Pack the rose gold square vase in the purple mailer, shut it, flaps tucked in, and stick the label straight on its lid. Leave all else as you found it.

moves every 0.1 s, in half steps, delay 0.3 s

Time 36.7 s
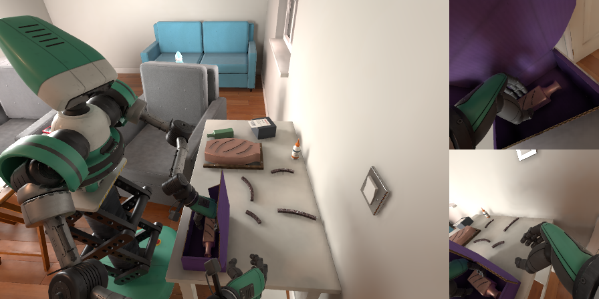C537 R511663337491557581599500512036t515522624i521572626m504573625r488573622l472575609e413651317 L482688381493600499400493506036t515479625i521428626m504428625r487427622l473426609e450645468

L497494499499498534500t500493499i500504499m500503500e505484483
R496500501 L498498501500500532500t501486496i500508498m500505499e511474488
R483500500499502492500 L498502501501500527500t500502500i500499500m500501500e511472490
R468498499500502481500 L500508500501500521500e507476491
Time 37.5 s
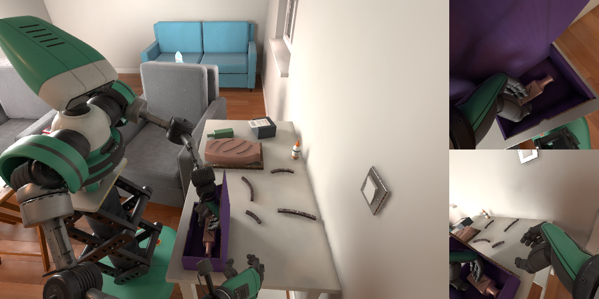C537 R508663337495558581599493511036t515522624i521572626m504573625r488573622l472575609e407654316 L480686380449586500414450506023t516471623i521434625m504433625r487431622l473429610e453637462

R465506510502502499500
R465506516502504499500t500496501
R470506523500506500500 Li501498501m500498501
R474504528503508501500t500494501
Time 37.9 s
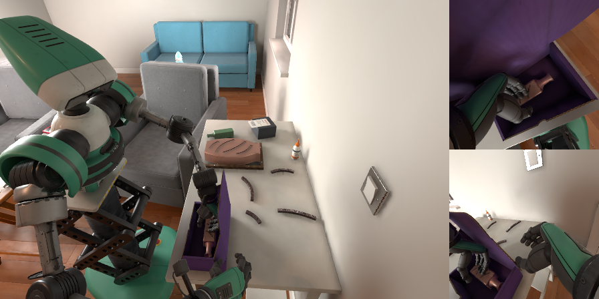C537 R501663337500559581598486511034t515523624i521572626m504573625r488573622l472575609e397657314 L480687380448586500415448506027t515474624i521433625m504433625r487431622l473429610e453636461

R478504533503510501500 Li501497501
R485504537502510499500t500494501 Lm500497501
R492502539502510499500t501494501 Li500496501
R500500538503510501500t501495500 Li500495501
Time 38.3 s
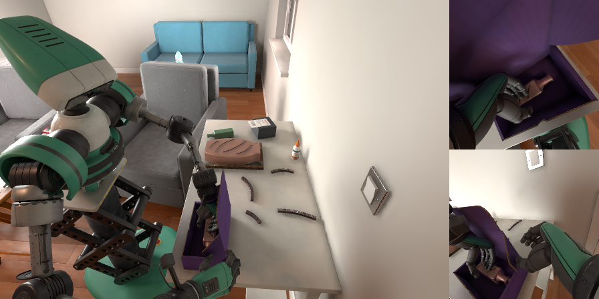C537 R494665342504558581599485506033t515524624i521572626m504573625r488573622l472575609e387660315 L480687380449586500414449505026t515475624i521434625m504433625r487431622l473429610e453636462

R507498538503510501500 Lm500496502
R511498537502508499500t502503500m500497500r500497500l500498500
R509500533502506499500t501512500m500491500r500492500l500492500 Li500494501
R507500527t501513500m500488500r500488500l500488500 L501504502
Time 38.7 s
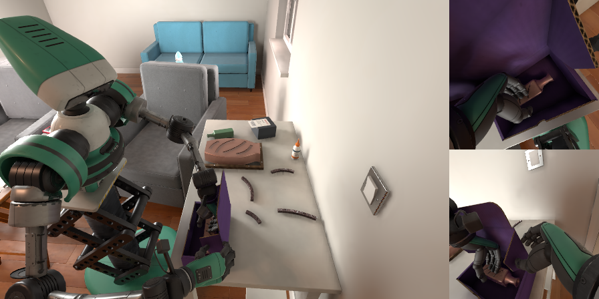C537 R492665349510557581599485498039t514519625i521573626m504573625r488573622l472575609e382662316 L480687380448586500414448505026t515475624i521434625m504433625r487431622l473429610e453636462

R505500521t501505498i500496499m500499499r500496500l500496500 Lm500495501
R506500517t501505498i500495499m500500498r500498499
R506500513t502510498i500490499m500496498r500497499l500501500 Li500494500
R506498504t502510498r500498499l500496500
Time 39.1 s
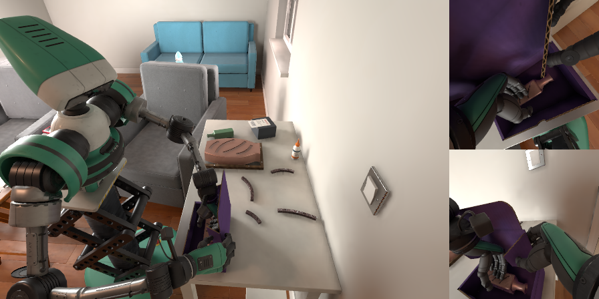C537 R494665356514556581599485493030t514525625i521573626m504567626r487567622l472567609e381664318 L480687380448586500415448505027t515475624i521433625m504433625r487431622l473429610e453636461

R506498500t502509498i500494499 Li500494501
R506500498t501509498i500495499m500497500r500498500
R505500496t501509498i500494499m500497500r501500500l500498500
R507498495t501509498i500494499m500497499
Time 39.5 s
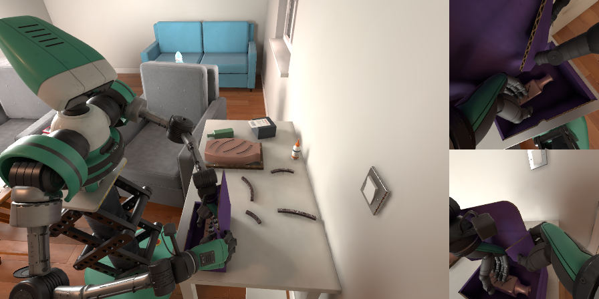C537 R495665358514556581599485493021t514530623i521566625m504565624r487565621l472567609e382664318 L480687380448585500415448505028t515475624i521432625m504432625r487431622l473429610e453636462

Rt500509497i500493498m500495498r500499500l500498500
Rt500510497i499493498m500496499r500499500l500498500 Lm500496502
Rt500507498l500498500
Rt500508498i500493498m500497500r500499500
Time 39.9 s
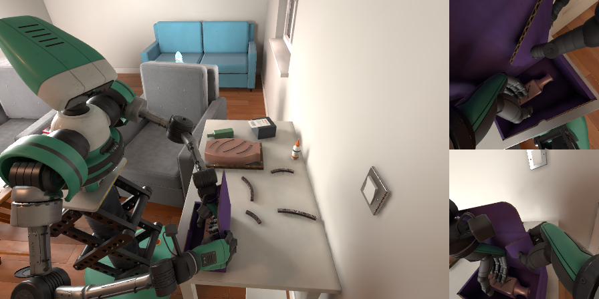C537 R496665358514556581599485493010t515536622i521561625m504562624r488564621l472562609e384664318 L480687380448585500415448506028t515475624i521432625m504431625r487431622l473429610e453636462

Rt500508497i500492498m500497499
Rt500511496i500490497m500495498r500499500l501498500
Rt501512495i499489496m500494498r500499500l501497500
Rt501514495i499489496r500498500 Li501495501
Rt501515494i499488496m501494498
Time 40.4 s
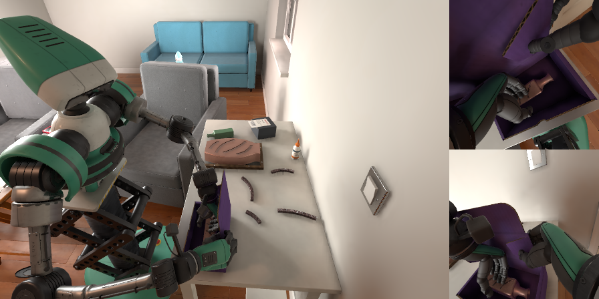C537 R496665358514556581599485493003t515540622i521559624m504559624r488562621l472560609e384664318 L480687380448586500415448506028t515475624i521431625m504432626r487431622l473429610e453636462

Rt501516493m501493497r500498500
Rt500514495m501493498l500499500 L498492501500500500500t500506501i500488501m499489501r500494500l500494500
Rt501516494i500487495m500493497r500498500 L494470500499500496500t500509500i500484500m499485500r500491500l500491500e510476511
Rt500514494i500488495 L487456498499500485500i500486499m499487499e517466518
Rt501518492i500487495m500493497r500498499 L479454495499502473500i500499499m500499499e513472519
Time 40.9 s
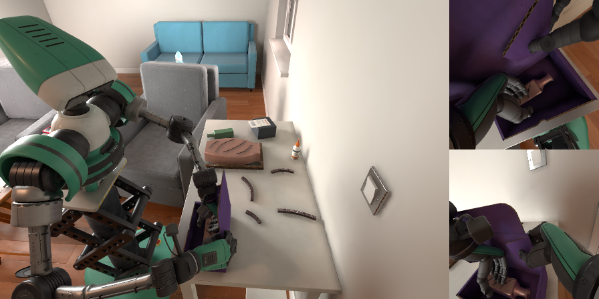C537 R496664358514556581599485493002t515541622i520558625m504558624r488560621l473557609e384664318 L480687380448586500415448506028t515475624i521431625m504432626r487431622l473429610e453636462

Rt500515494i499489496m501494498 L472458493499504466500t500502500i500505500m501504499e510482516
Rt501518492i499487495m501493497 L472458493498502465500i500506500m501505500e508480512
Rt500515494i499489496m500494497 L471458491498502465500
Rt500518492i499487495m500493497 L473452488496502463500
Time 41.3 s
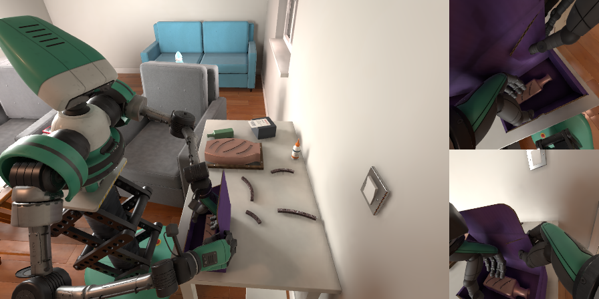C537 R496664358514556581599485493002t515540622i521557625m504557624r488558621l473556609e384664318 L478680380458591500410458506051t515483624i521416625m503417626r487423622l473420610e456631465

Rt500515494i499489496m500494497 L473448488494502464500
L471446489492500465500
L474442486492500465500
Rr500500501 L478440484492500465500
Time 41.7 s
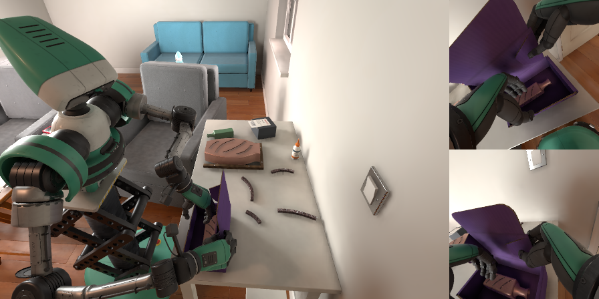C537 R496664357514556581599485493002t515540623i521557625m504557625r488558620l473556609e384664318 L473670378484599498402484508047t515484624i521422625m504422625r487422622l473420610e457626466

L487434481492502465500e502450480
Rt500517493i499488495m501493497r500499500 L498428477490502465500e502430480
Rt500520491i499487494m501492496r500497499 L518424473491502467500e500432481
Rt499515494i500489496m500494497r500498499 L536422469491502469500e499450484
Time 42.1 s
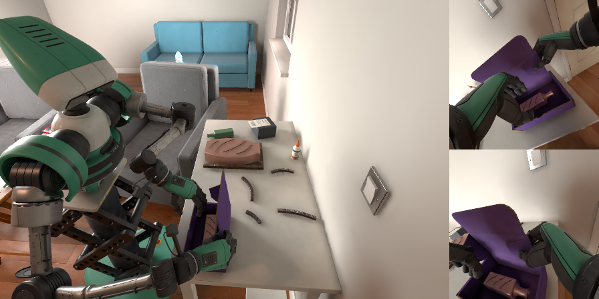C537 R496664357514556581599485493002t515540623i521557625m504557625r488558621l473556609e384664318 L469658375510599492401511509047t515484624i521422625m504422625r487422622l473420610e458621464

Rt500516493i500488495m500493496 L550420466492502471500e496456489
Rt500520491i499487494m500492496 L554420466491504474500
Rt501523490i499485494m501491496r500498499 L561424468490504472500
Rt499516494i499489496m500494497r500499500 L568436470490504472500
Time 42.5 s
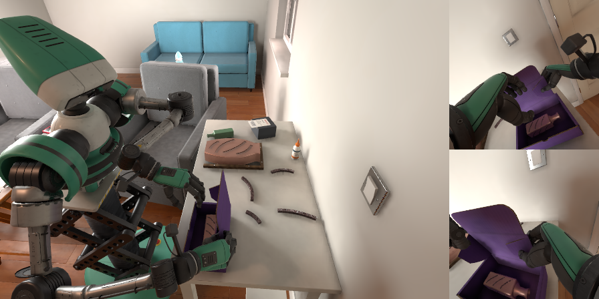C537 R496664358514556581599485493002t514540623i521557625m504557624r488557621l473556609e384664318 L473642369534593486407536508047t515484624i521422625m504422625r487422622l473420610e458608460

Rt500518492i499488495m500493496 L580456474490504472500
Rt499516493m500493497 L594482484490504472500
Rt500518492m501492496r500498499 L578500494492504477500
Rt500521490i500486494r500497499 L540504499495502487500
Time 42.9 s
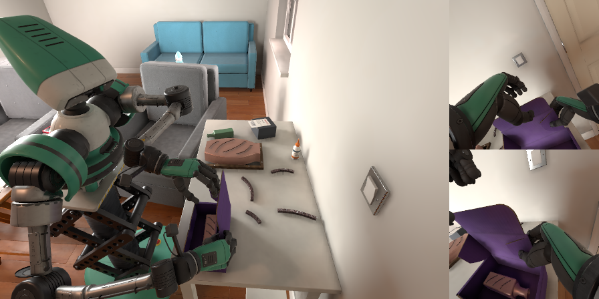C537 R496664357514556581599485493002t514540623i522557625m504557624r488557621l473556609e384664318 L487626362552583479416554508047t515484624i521422625m504422625r487422622l473420610e457601458

Rt501524488i500485493m500491495
hold
Rt501525489i499483493m500489496l500498500
Rr501497499
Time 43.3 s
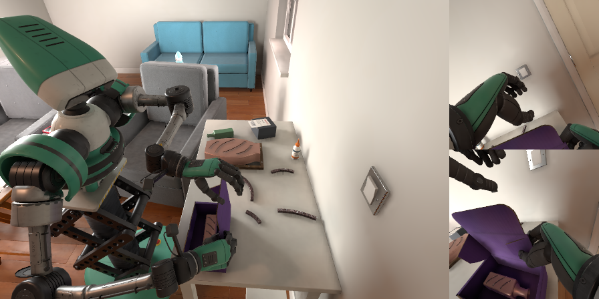C537 R496664357514556581599485493002t514540623i521557625m505557624r487557621l473556609e384664318 L502623359563573474426567506047t515484624i521422625m504422625r487422622l473420610e457603459

L502502499
L505510496501500497500
L511520494500500494500e501524496
Rt500523489i496487494m501491495r500499500 L513526494500500494500e501540496
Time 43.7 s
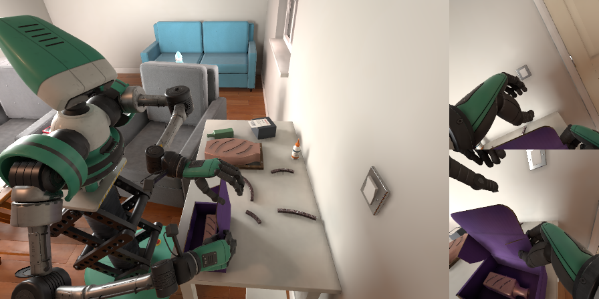C537 R496665357514556581599485493001t515540623i523556625m503556625r487557621l473554609e384664318 L502623359564572474426567506047t515484624i521422625m504422625r487422622l473420610e457603459

Rt500525488i496486493 L511524494500500494500e499534492
Rt501526487i497485493m501490494r500498499 L497514497499500492500e499522498
Ri499484493r500497499 L479508501499500490500e500520500
Rt501525488 L468508505499500490500e501526502
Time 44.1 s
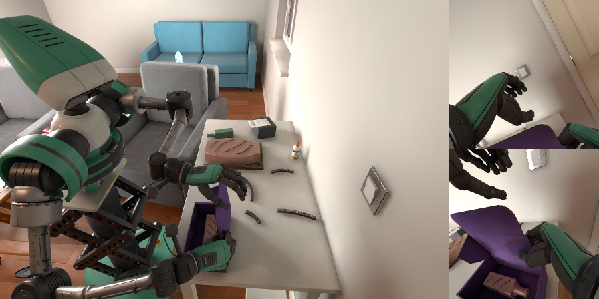C537 R496664357514556581599485493002t515539623i523556625m504556625r488557621l473554609e384664318 L504627358566571474428569506047t515484624i521422625m504422625r487422622l473420610e457607458

L465510504499500490500e500524500
R500502500499500498500 L461514503498500488500e497530499
R500502500499500496500 L456520502499500484500e494538496
R498502501500500494500 L454526503500500481500t499504500e492546494
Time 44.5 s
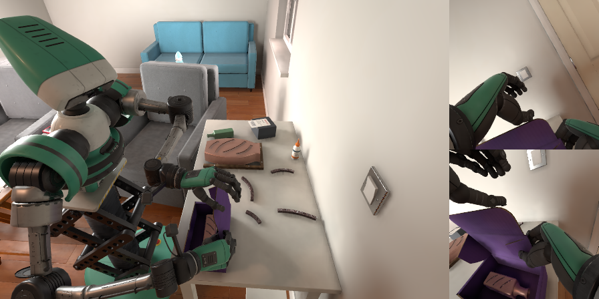C537 R496664357514556581599485493002t514539623i522556625m504556624r488556621l473554609e384664318 L499629358571565473434575506045t516482624i521422625m504422625r487422622l473420610e457612458

R494500500499500492500t502527487i498487494l501499499 L454532503500500481500e492550494
R494500500500502489500 L459538504499500485500t499507501e490554495
R494500500500502487500 L465544504500500489500t499509501e486556496
R492502501499500485500 L473550503t498511501e482556498
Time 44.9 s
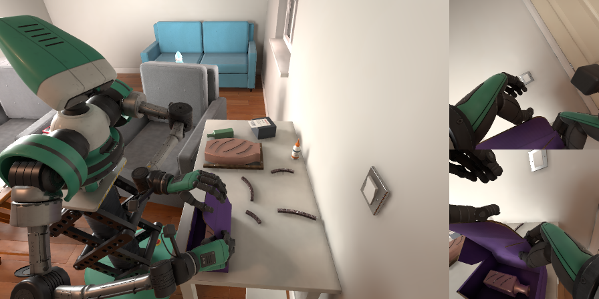C537 R495665358515557581598482494002t513538623i522554624m504556624r487557622l472555610e383664319 L490632359578556472443582505041t516478624i521422625m504422625r487422622l473420610e456619458

R489502500499500484500 L478554503t498511500e480556498
R487502500500500483500t505529487i498489495r501495498 L478546503501500502500t499509500e482554502
R487502500500500483500 L479540505502500506500t499508500e480552505
R488502502500500483500 L487538505501500510500t499506500e479550507
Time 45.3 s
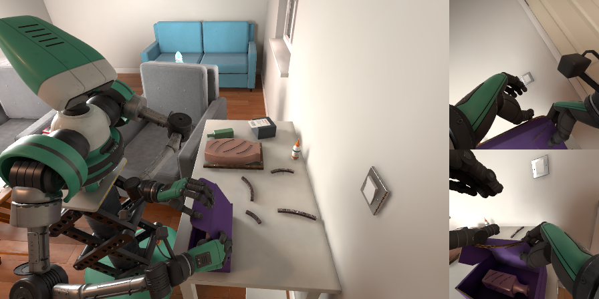C537 R493666358521556580596472494002t512538623i522553624m504556624r487558622l472554609e379667321 L483639360581551472448585504045t515482625i521422625m504422625r487422622l473420610e454631457

R488502502499500485500t504522491i499492497m501493497r500496499 L493536505501500510500e479546507
R491500503t501508498i500497499m500497499r500499500l501500500 L499528503503500508500e485530505
Rt500499500i501500500m500501500r500501500l500501500
R497498503501502504500i501502500r500501500l500501500
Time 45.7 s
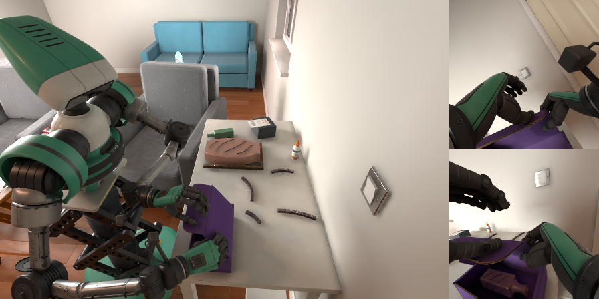C537 R491667358529553580591459494002t512537623i521553624m504556624r488558622l472555609e374670326 L478647360578556472443582504047t515484625i521422625m504422625r487422622l473420610e450641458

R497500503t502500499i500503500m500503500r500502500l500502500
R497500503501502504500t502500499i500504500m500503500r500503500l501503500
R499500503501500504500t503496499i500507500m500506500r500505499l501508500
R497500499499500504500t505489500i500513501m500511500r500509499l501514500 L503504501t499504500
